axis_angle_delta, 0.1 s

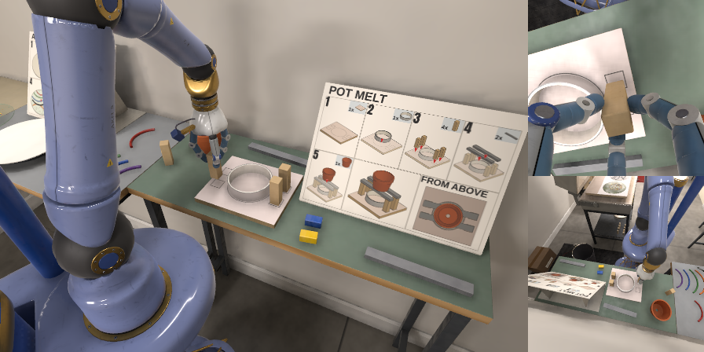R 336 257 101, 0 -1 -100, 17 98 -1, 24, tips 0 -22 146, 17 11 146, -15 10 146. Base. Camera 131 -397 606, 36 67 -65, 87 -49 -3

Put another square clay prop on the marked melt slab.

position: 0.1 0.1 -0.5; rotation: 0.96 -0.22 -0.16 0.4; gripper: 0.9; thumb: 0.0 0.8 -0.3; index: -1.1 -0.6 -0.5; middle: 0.8 -0.6 -0.4
base: 0.0 0.0 0.0
